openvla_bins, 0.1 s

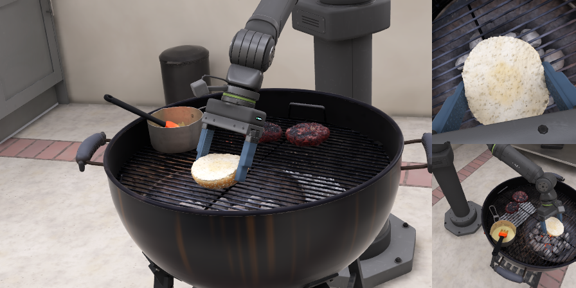R 8 45 1252, -26 96 4, -73 -22 65, 90. Camera 1293, -9 -91 -41

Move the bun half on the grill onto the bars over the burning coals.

129 132 128 127 124 126 209
